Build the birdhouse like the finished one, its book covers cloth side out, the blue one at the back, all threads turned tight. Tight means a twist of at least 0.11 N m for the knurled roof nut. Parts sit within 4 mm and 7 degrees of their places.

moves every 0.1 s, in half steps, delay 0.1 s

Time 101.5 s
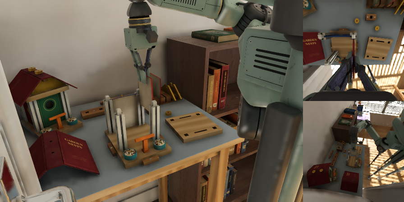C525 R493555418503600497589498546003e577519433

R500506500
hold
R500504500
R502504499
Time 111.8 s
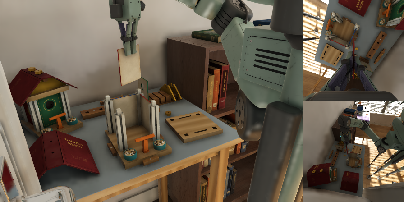C525 R479536430500600501412500547003e559516434

R469498421499414498500e457502500
R469500421499414498500e455502499
R469502421500414500500e453502498
R474508433498424501500e462500496
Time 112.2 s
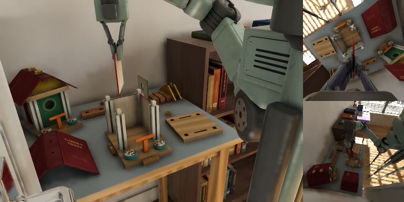C525 R472536413500600501401501485003e549516434

R479514447497440500500e478490493
R487518466497464500500e490492495
R493520482500482500500
R498514494500492500500
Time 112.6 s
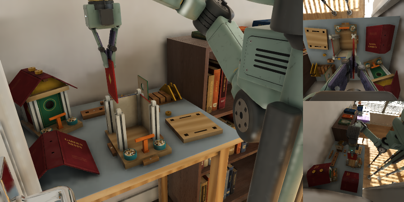C525 R469539405501600500411501455003e546515433

hold
hold
hold
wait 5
R500502500500500503500
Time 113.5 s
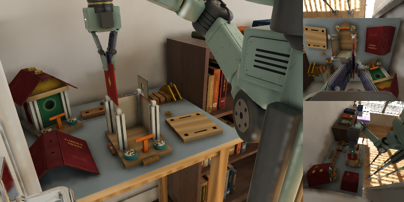C525 R469540405501600500411501455003e546516433

R501506502501500504500
R500508503
R498510501501500502500
R500512500
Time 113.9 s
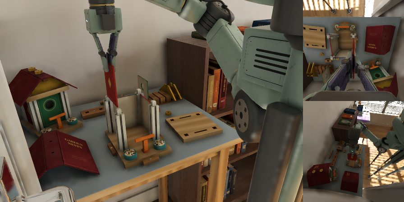C525 R469541405498600501411499455003e547517434

R502512499
R500510500
R500510500
R500512500
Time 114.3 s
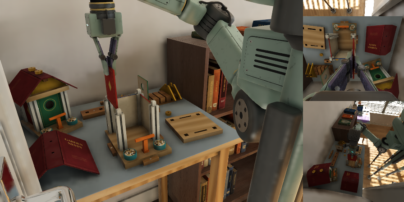C525 R469544405498600501411499455003e547518434

R500512500
R500512500
R500510500
R500508500
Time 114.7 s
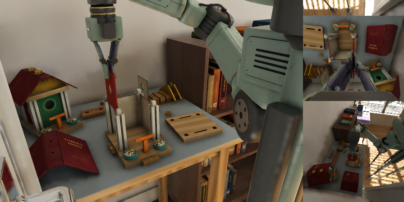C525 R469546405498600501411499455003e547520435

hold
hold
hold
R500528500e507508505
R500558500e512524511
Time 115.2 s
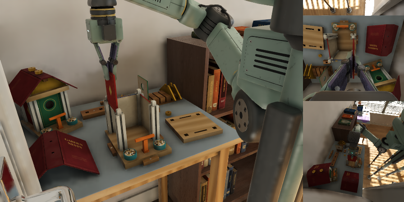C525 R469547405498600501411499455003e548521436

R501578502e513538515
R501584502e510542515
R500584500e507544515
R499578498e508538512
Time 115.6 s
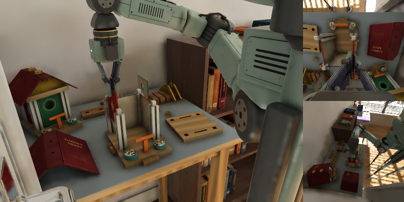C525 R469564405498600501411499455003e550529439

R500558500
R500536500
R500516500
hold
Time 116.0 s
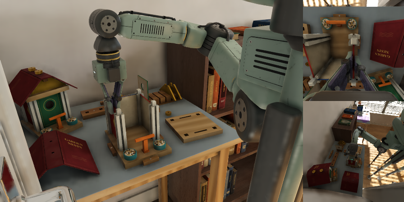C525 R469575405498600501411499455003e551534440

hold
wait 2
R500500500500500500513
hold
R500498500
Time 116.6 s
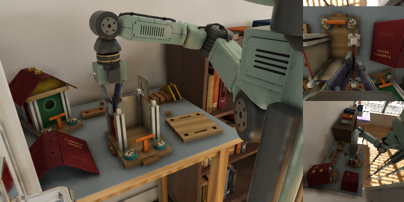C525 R469575405498600501411499455010e551534440

R500492500
R500470500
R501446504e501466492
R507430523e520436483
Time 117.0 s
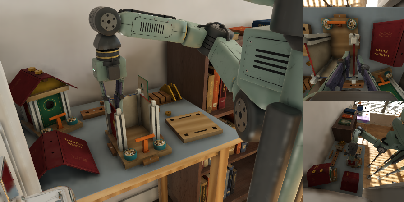C525 R469571405498600501411499455019e550533440

R513430549e533442483
R519456581e537480494
R526482607499498498500e539510503
R529498620e539518506
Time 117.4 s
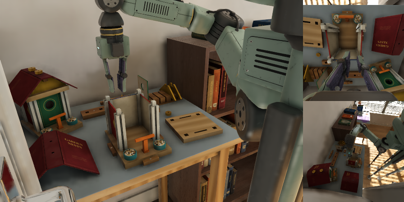C525 R472559418498600501411499455019e556524437

R529504617e538502499
R529508617502500499500e537488494
R530512614e527498498
R529516617e515510503
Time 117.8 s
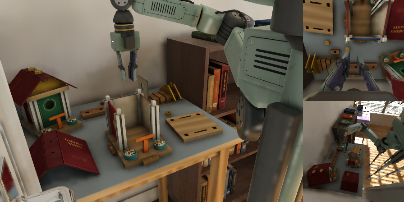C525 R479560446499600500411499454019e566525437

R528520618e507518505
R527518614502500499500e497518505
R527520611e494516505
R523530594
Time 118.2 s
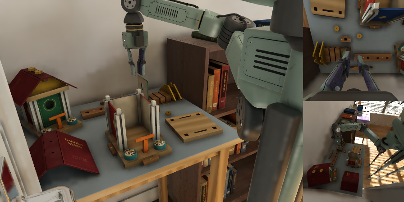C525 R485564470500600499411499454019e565528438

R517542572
R508552540
R500554513
R499544498
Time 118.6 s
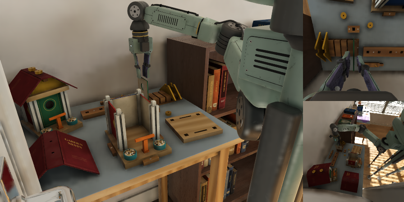C525 R487574480500600500411500454019e565534440

R499528498500500500500e504508502
R500514500
hold
hold
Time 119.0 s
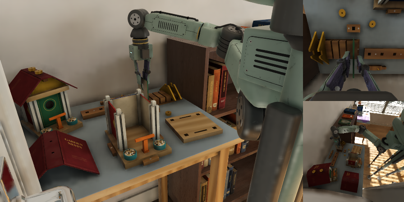C525 R487578480500600500411500454019e566536440

hold
hold
R499500498500500500481
hold
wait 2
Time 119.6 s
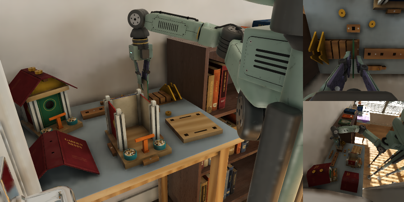C525 R487578480500600500411500454010e566536440

hold
hold
hold
hold
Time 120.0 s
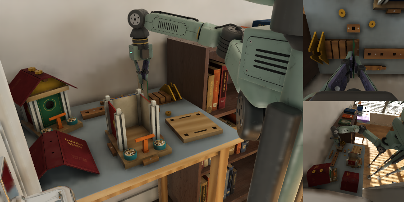C525 R487578480500600500411500454003e566536440

R500486500
R500460500
R501436489500506500500
R500424469502518499500e498456489
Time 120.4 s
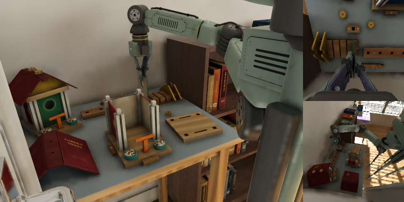C525 R487572480500600500411500454003e565534440

R498416446500530500500e507448484
R500414429500540500500e513448481
R501414418499546498500e510444478
R500414413499546498500e508444475
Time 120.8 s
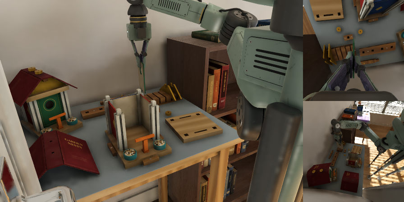C525 R487552465500600501402500481003e567521436

R498418409497550500500e506444474
R499424403498554501500e509442471
R500442395498560501500e514442467
R499470388499562498500e513462475
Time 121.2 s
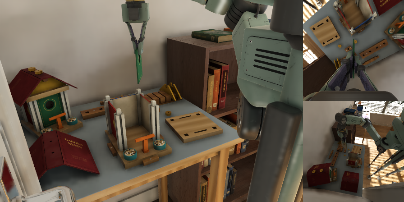C525 R487537445500600501402499520003e570509429

R498488381497568500500e507486489
R498496378497570500500e500500500
R500500377497570500500e491504505
R498502378497568500500e481504506
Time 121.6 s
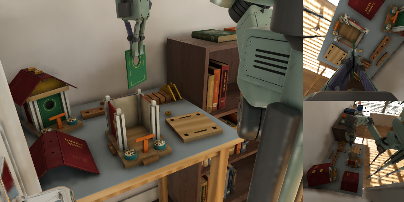C525 R487535419500600501424499565003e570507428

R497506392497560500500e475504505
R498512412497550500500e477506507
R500518442497534500500e487502503
R500522469497518500500
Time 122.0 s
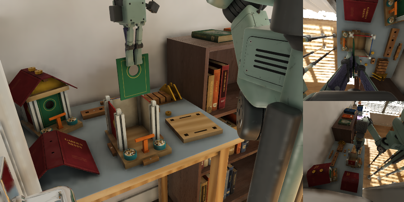C525 R486537402500600500450500587003e567507428

R498516489
hold
R500502500
hold
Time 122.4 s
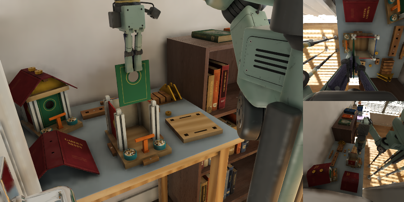C525 R486540399500600499454501589003e567507429

R500500500
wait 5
R501502502501502502500
R503504503
R503508503500502500500
R501510502
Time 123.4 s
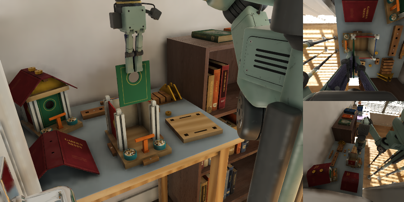C525 R487541399500600500455500589003e567508429

R500512500
R500512500
R500512500
R500510500
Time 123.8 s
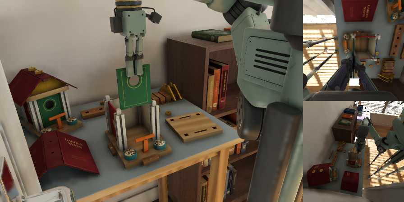C525 R487543400500600500455500589003e568509430

R500510500
R500512500
R500512500
R500512500
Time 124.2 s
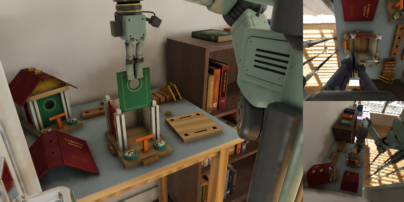C525 R487545399500600500455500589003e568510430

R500500500
hold
hold
hold
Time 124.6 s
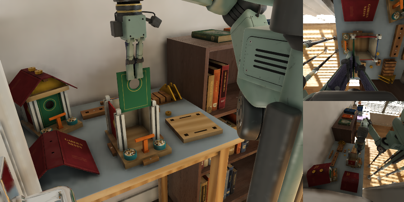C525 R487545399500600500455500589003e568510430

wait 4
R502500499
R502500499500498500500
hold
hold
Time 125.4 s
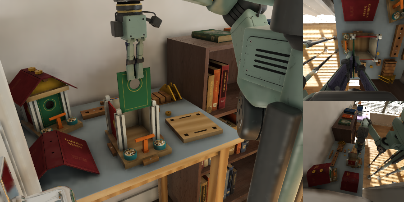C525 R487545399500600500455500589003e568510430

R498502501
hold
R500502503
R501502502
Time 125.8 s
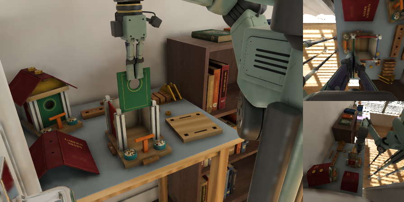C525 R487545399500600500455500589003e568510430

R503502500
R503502497
hold
R497502497
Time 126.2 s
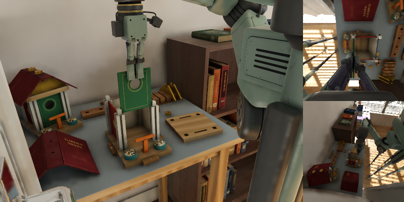C525 R487545399499600500455500589003e568510430

R496502498
R497502503
R498504504
R503504503
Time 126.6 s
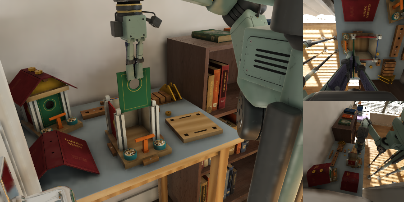C525 R487545400500600500454500589003e568510431

hold
hold
R499504498
hold
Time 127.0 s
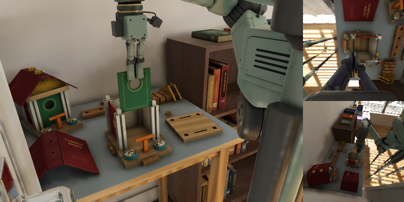C525 R487545400499600500454500589003e568511431

R500508500
R500510500
R500500500500500500500
R498500501500500497500
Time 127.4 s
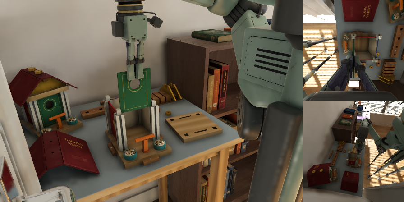C525 R487545399499600500455500589003e568511431

hold
hold
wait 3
R502502499
hold
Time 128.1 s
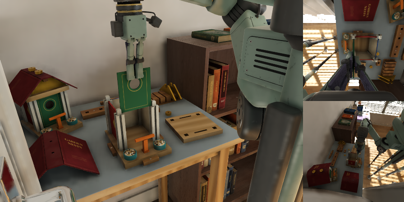C525 R487545400500600500455500589003e568511431

R500504500
hold
hold
hold
hold
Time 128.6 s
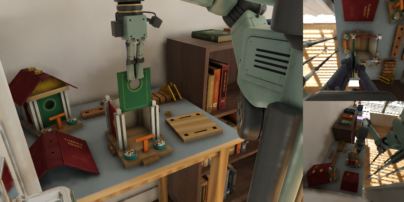C525 R487545399500600500455500589003e568511431

R499504498
R498506501
R500504503
R501504502
R503504500
R503504497
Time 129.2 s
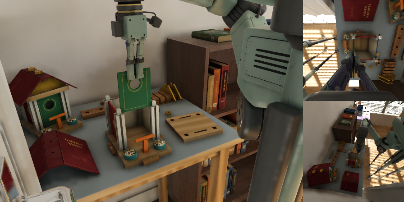C525 R487545400499600499455500589003e568511431

R500504497
hold
R496504498
hold
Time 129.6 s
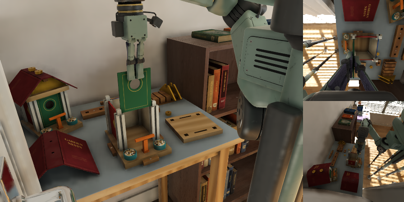C525 R487545399499600500455500589003e568511431

R497504500
R497506503
R497504503
R498504504
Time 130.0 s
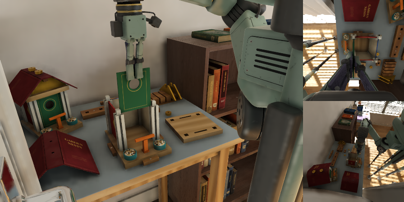C525 R487545399500600499455500589003e567511431

R500504503
R503504503
hold
R501504502
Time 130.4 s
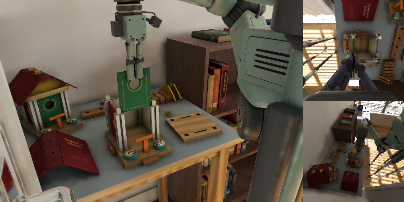C525 R487545400500600499455500589003e567511431

R503504500
hold
R503504500
R504504499
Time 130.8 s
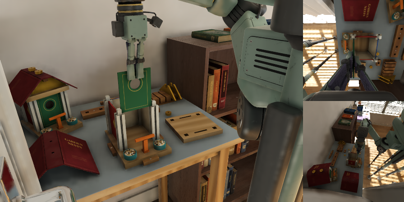C525 R487545400499600499454500589003e568511431

R503504497
hold
hold
hold
hold
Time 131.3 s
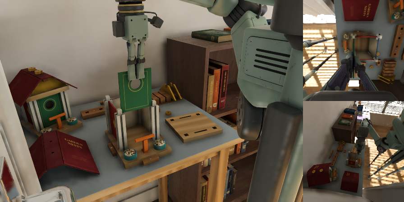C525 R487545400499600500455500589003e568511431

R500506500
R500504500500502497500
hold
R500504497
R499504496
R497504497
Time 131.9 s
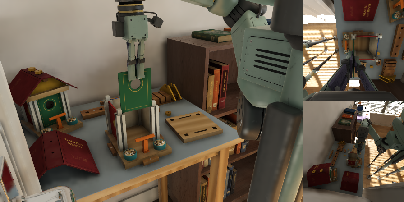C525 R488545399499600500455500589003e568511431

hold
R496506498
R496504498
R497504500
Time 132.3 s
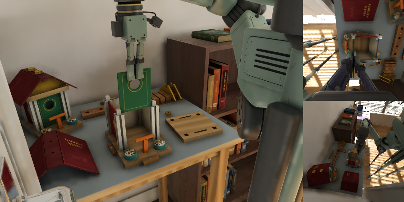C525 R487545399500600500455500590003e567511431

hold
R496504501
hold
hold
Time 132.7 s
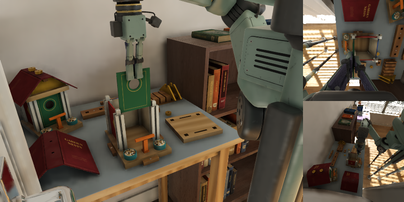C525 R486545399500600500455500589003e567511431

R500506503
R498504504
R498504504
R500504503
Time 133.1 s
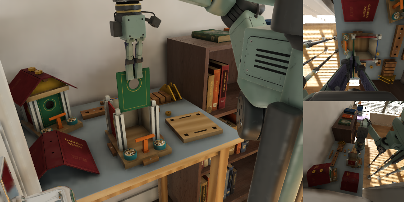C525 R486545400500600499455501589003e567511431

R500504503
R501504504
hold
R501504502
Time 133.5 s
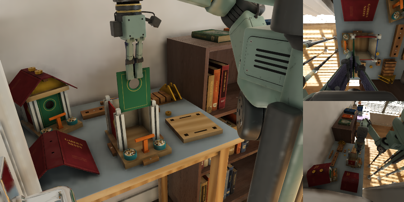C525 R486545400500600499455501589003e567511431

hold
R501504502
R503504500
R503504500
R503504500
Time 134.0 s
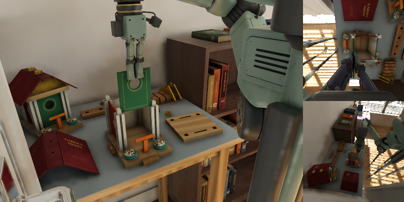C525 R487545400500600499455500589003e568512431

hold
R500506500
hold
R500506500502498499500
hold
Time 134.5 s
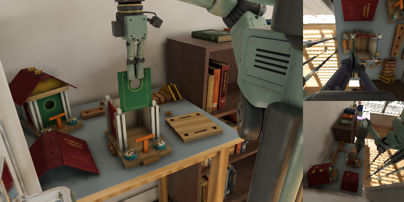C525 R487545400499600499455500589003e568512431

R501504502
R503504500
R503504497
hold
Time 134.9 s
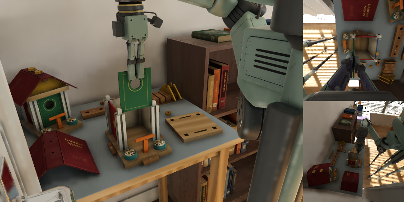C525 R487545400499600500454500589003e568512431

R503504497
R502504496
R500504497
R499504498
